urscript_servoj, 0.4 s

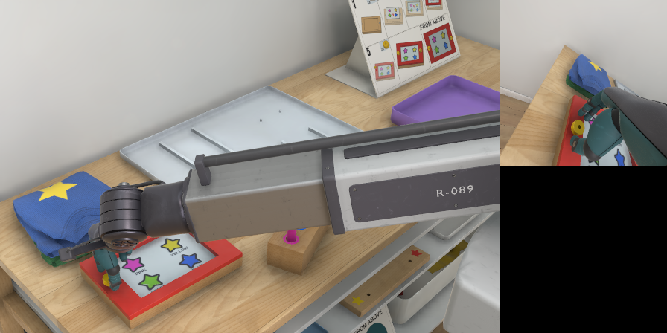R joints -42 76 166 -37 -63 75, 618 398 60, -2 -2 -100, 94 -33 -1, 36, tips 15 22 122, 24 73 123, 7 73 123, -8 31 74, -18 32 65. Torso joints 682. Base. Camera -115 811 842, 58 -59 -56, -70 -72 3
servoj([-0.7401, 1.3201, 0.166, -0.6372, -1.0933, 1.3025])
rq_move(155)
set_thumb([0.015, 0.022, 0.122])
set_index([0.024, 0.073, 0.123])
set_middle([0.007, 0.073, 0.123])
set_ring([-0.008, 0.031, 0.074])
set_little([-0.018, 0.032, 0.065])
set_torso([0.682])
set_base([0.000, 0.000, 0.0000])

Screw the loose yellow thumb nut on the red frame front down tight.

servoj([-0.6074, 1.3054, 0.128, -0.1149, -0.6802, 0.1910])
set_ring([-0.008, 0.031, 0.078])
set_little([-0.018, 0.032, 0.070])
